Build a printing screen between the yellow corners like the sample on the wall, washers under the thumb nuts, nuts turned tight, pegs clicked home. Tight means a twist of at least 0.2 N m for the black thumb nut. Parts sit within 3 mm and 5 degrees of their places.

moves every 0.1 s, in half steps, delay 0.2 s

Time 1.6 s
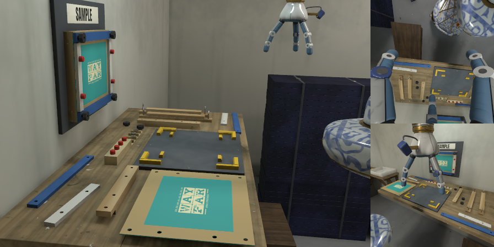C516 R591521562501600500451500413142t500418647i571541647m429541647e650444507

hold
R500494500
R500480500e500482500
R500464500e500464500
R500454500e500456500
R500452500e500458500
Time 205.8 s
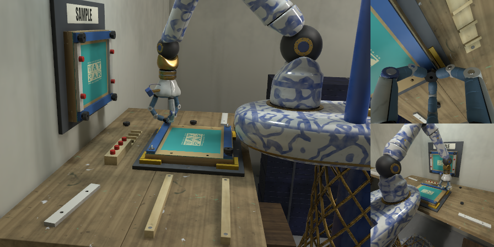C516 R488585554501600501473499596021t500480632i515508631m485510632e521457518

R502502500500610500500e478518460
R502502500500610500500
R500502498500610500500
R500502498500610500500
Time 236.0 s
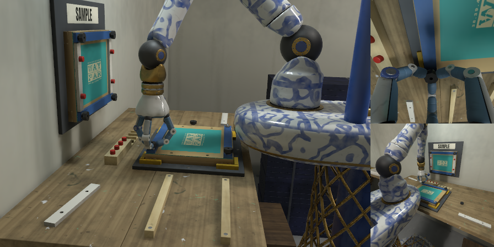C516 R481586486501600496567497426020t500480631i514508631m484508631e520458517

R500500500500612500500
R500500502500612500500
R502500502500614500500
R502500502500614500500
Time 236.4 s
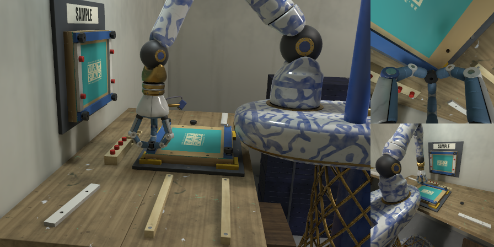C516 R481586486499600497498497400020t500480631i514508631m484508631e522455507

R500500500500614500500
R500500502500614500500
R500500502500614500500
R502500502500614500500
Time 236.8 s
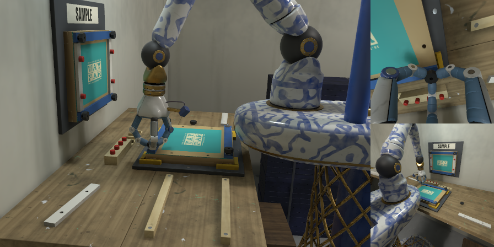C516 R480586486497600500423498436020t500481631i515508631m484509631e523453497

R502500502500612500500
R502500500500612500500i493493495
R502500500500614500500
R502500500500614500500
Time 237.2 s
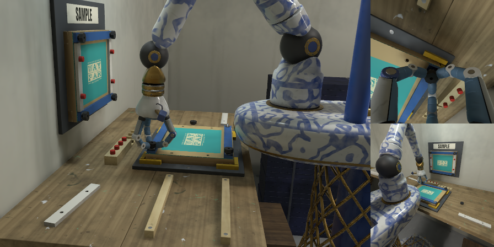C516 R480586487498600503402497518020t500481631i515508631m485509631e525454487

R502500500500614500500
R502500500500614500500
R502502500500612500500
R502502500500612500500e507518457
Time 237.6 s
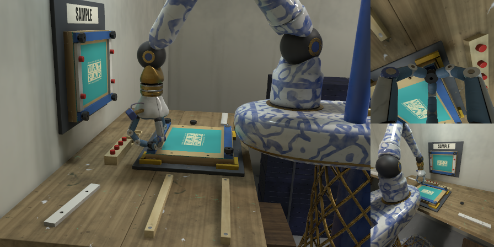C516 R480586487501600504450497586020t500480631i515508631m485509631e526456478

R502500500500614500500
R500500500500614500500
R500502500500614500500
R500500500500612500500
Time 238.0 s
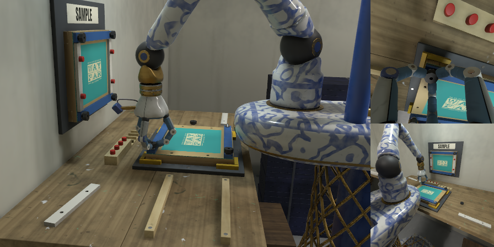C516 R481586487503600502543497590020t500480631i515507631m485509631e527460470

R502500500500612500500i492495495m508492494
R502502498500614500500
R500502500500610500500
R500500500500592498500
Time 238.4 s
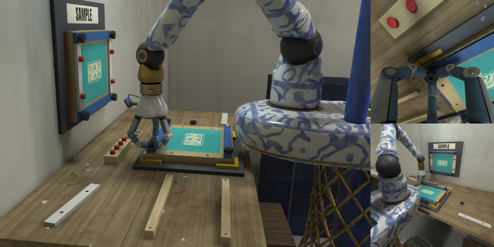C516 R481586487503600499597497526020t500480631i515507631m485508631e529463464

R500500500500570498500
R500500500500538500500
R500500500500512500500
hold
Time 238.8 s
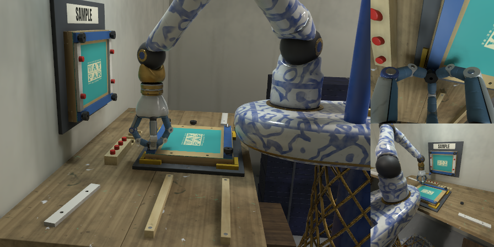C516 R481586487502600498591497458020t500480631i515508631m485508631e530466458

hold
R500500502500492500500t500504498i496497498m504496497
R500500502500482500500t500499500i499500500m501500500
R500500502500460500500i501500500m500501500
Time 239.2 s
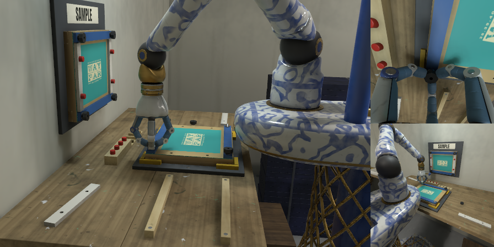C516 R481586487502600498588498453020t500480631i515508631m485508631e530466458

R500502500500438500500t500499500i502500500m499501500e496496509
R498502500500414500500t500498500i502500500m499501500
R500500500500394500500i502500500
R498498502500386500500
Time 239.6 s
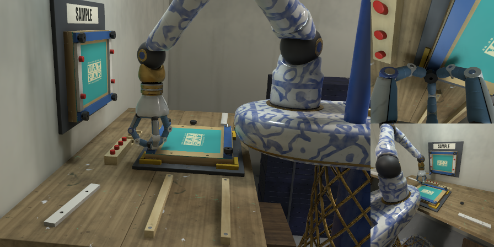C516 R481586487502600498598497480023t500478632i516509632m483509632e530465460

R498498500500384500500
R498500500500386502500t500501500
R500500500500386502500
R500498500500386500500
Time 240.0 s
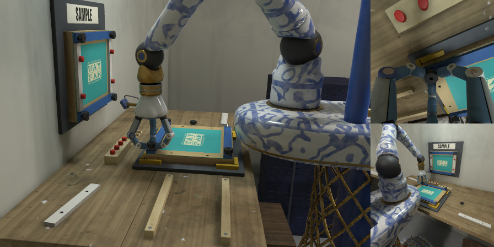C516 R481586487504600501580496559026t500477632i518509632m482509632e528462466

R500498500500386500500i501501500m499501500
R498498500500386500500
R500500498500384500500
R500500498500384500500
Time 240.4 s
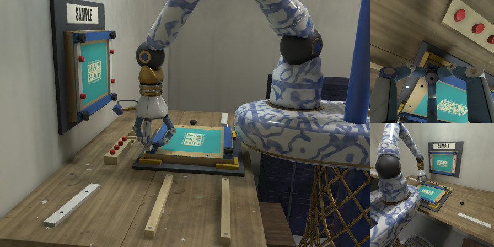C516 R480586487502600503517497598026t500478632i518510632m482509632e527458474

R500500500500386498500
R500498500500386498500
R500498500498386498500t500500501i501501501m499501501
R502500500498386498500
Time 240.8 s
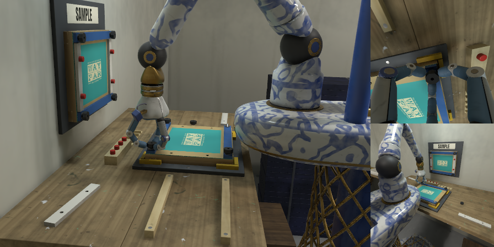C516 R480586487500600504427498569027t500478632i519510632m481510632e526456482

R500500500500386500500
R500498500500386500500
R500498500500386498500
R500500500500386498500
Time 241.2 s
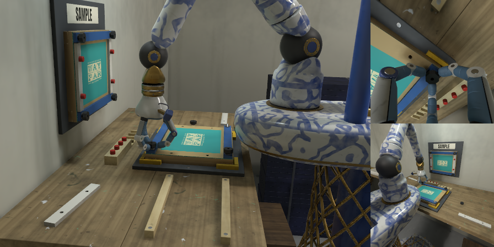C516 R480586487499600502401499488029t500478632i519511633m481511633e524454491

R502500500500386500500
R502498500500386500500
R502498500500386498500
R500500502500386498500
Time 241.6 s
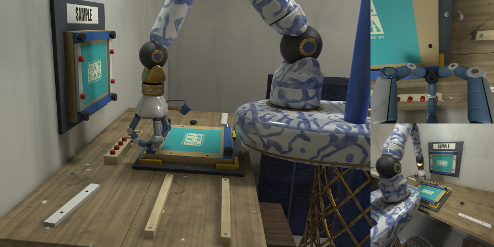C516 R481586486499600500445499416029t500478632i520511633m481511633e522454501

R500500502500386500500
R500500500500386500500
R502500500500386500500
R502500502500386500500
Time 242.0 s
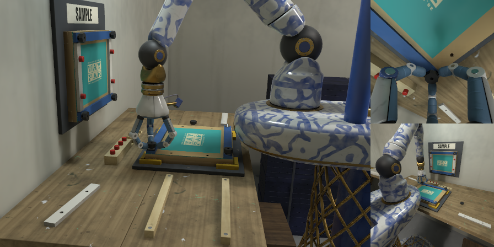C516 R481586486500600499529499404029t500478632i520511633m481511633e521456510

R500500502500386500500
R500500502500386500500
R500500500500386500500
R500500500500386500500
